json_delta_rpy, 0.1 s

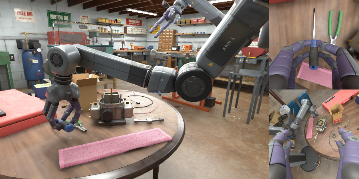R 628 -55 473, -10 80 -60, 90 -19 -40, 151, tips 22 -87 176, 22 87 176, -22 87 176, -22 -87 176. L 627 552 74, 24 1 -97, 2 -100 0, 11, tips 22 14 174, 22 -17 174, -22 -22 175, -22 23 176. Camera -22 779 385, 70 -67 -27, -69 -73 2

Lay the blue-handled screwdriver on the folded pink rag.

{"left": {"position": {"x": -6.0, "y": 5.8, "z": 4.7}, "rotation": {"roll": 0.5, "pitch": 0.3, "yaw": -1.5}, "grip": 0.00}}
